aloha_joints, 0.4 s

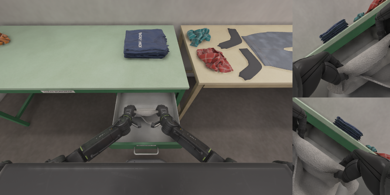R joints 3 22 -46 93 -32 -38 74, 461 -74 712, 33 18 -93, 94 1 33, 5, tips 14 25 105, 18 44 106, 3 42 106, -11 40 103, -24 40 92. L joints 5 25 -50 93 -33 -40 79, 460 77 712, 33 -17 -93, -94 0 -33, 6, tips 15 -26 105, 19 -45 106, 7 -45 106, -10 -40 102, -23 -40 92. Torso joints 755. Base. Head 0 57. Camera 122 0 1411, 54 0 -84, 0 -100 0
[0.088, 0.430, -0.871, 1.631, -0.570, -0.707, 1.377, 0.08, 0.015, -0.026, 0.105, 0.019, -0.045, 0.106, 0.007, -0.045, 0.106, -0.010, -0.040, 0.102, -0.023, -0.040, 0.092, 0.049, 0.391, -0.803, 1.627, -0.560, -0.670, 1.299, 0.07, 0.014, 0.025, 0.105, 0.018, 0.044, 0.106, 0.003, 0.042, 0.106, -0.011, 0.040, 0.103, -0.024, 0.040, 0.092, 0.755, 0.000, 0.000, 0.000, 0.000, 0.999]

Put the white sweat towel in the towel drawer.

[0.063, 0.407, -0.869, 1.567, -0.590, -0.675, 1.401, 0.01, 0.019, -0.067, 0.082, 0.016, -0.020, 0.093, 0.004, -0.033, 0.099, -0.009, -0.035, 0.100, -0.023, -0.040, 0.092, 0.030, 0.370, -0.804, 1.564, -0.564, -0.644, 1.313, 0.00, 0.018, 0.068, 0.081, 0.015, 0.019, 0.093, 0.005, 0.029, 0.099, -0.011, 0.039, 0.102, -0.023, 0.040, 0.092, 0.755, 0.000, 0.000, 0.000, 0.000, 0.999]
